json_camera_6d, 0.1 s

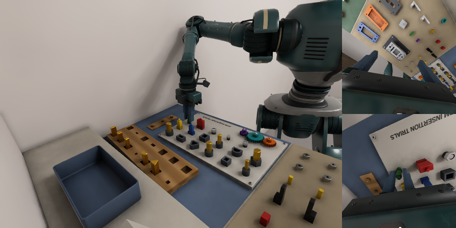R 77 14 812, 8 89 44, 59 32 -74, 21. L 485 13 223, 8 89 44, -95 -7 31, 110. Base. Camera 420, -8 -89 -44
{"right": {"position": [0.077, 0.014, 0.812], "rotation": [0.803, -0.320, 0.503, 0.591, 0.316, -0.742], "gripper": 0.021}, "left": {"position": [0.485, 0.013, 0.223], "rotation": [-0.304, 0.445, -0.842, -0.949, -0.068, 0.306], "gripper": 0.110}, "base": [0.000, 0.000, 0.000]}

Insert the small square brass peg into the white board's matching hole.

{"right": {"position": [0.077, 0.010, 0.810], "rotation": [0.803, -0.320, 0.503, 0.591, 0.317, -0.742], "gripper": 0.027}, "left": {"position": [0.485, 0.013, 0.223], "rotation": [-0.304, 0.445, -0.842, -0.949, -0.068, 0.306], "gripper": 0.110}, "base": [0.000, 0.000, 0.000]}
